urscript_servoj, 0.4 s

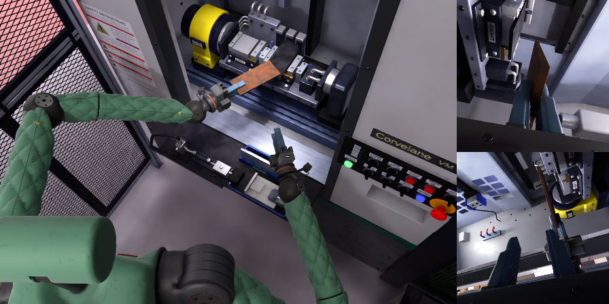R joints -27 39 15 131 -3 -9 145, 606 -455 254, 98 16 13, 10 19 -98, 33. L joints 87 7 -116 86 -49 -33 53, 834 -346 242, 52 -86 -2, 1 -2 100, 8. Torso joints 763. Base. Camera -94 -385 1468, 47 7 -88, -3 -100 -9
servoj([-0.4703, 0.6888, 0.2686, 2.2896, -0.0605, -0.1486, 2.5347]) # right
rq_move(179) # right
servoj([1.5185, 0.1137, -2.0289, 1.5034, -0.8569, -0.5810, 0.9176]) # left
rq_move(237) # left
set_torso([0.763])
set_base([0.000, 0.000, 0.0000])

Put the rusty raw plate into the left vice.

servoj([-0.6045, 0.3966, 0.4677, 2.3433, -0.0118, 0.0179, 2.6049]) # right
rq_move(204) # right
servoj([1.4923, 0.0387, -2.0291, 1.3032, -0.7215, -0.6433, 0.8649]) # left
rq_move(255) # left
set_torso([0.761])
set_base([0.000, 0.000, -0.0006])
